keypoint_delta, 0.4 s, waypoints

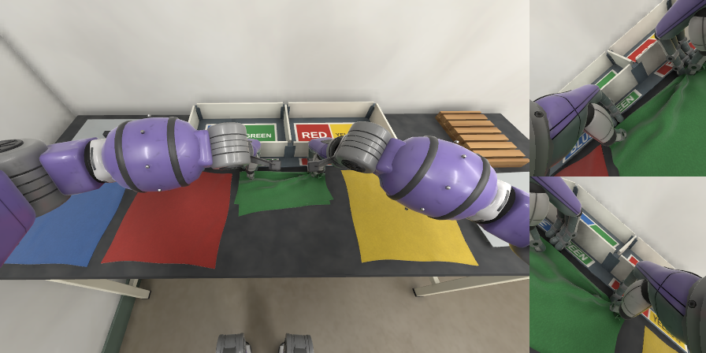R 135 449 343, 0 100 0, -17 0 99, 0, tips 17 38 124, 21 52 126, 3 45 124, -13 47 121. L -34 448 340, -1 100 -2, -13 -2 -99, 14, tips 15 -32 124, 21 -62 125, 4 -61 125, -13 -62 122. Base. Head 0 54. Camera 468, 0 81 58, 100 0 0

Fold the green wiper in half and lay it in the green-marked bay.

R500500500t503535482i497474487m503492495 L504500532494483444493497433t500500500i500500500m500500500r500500500 B500500500
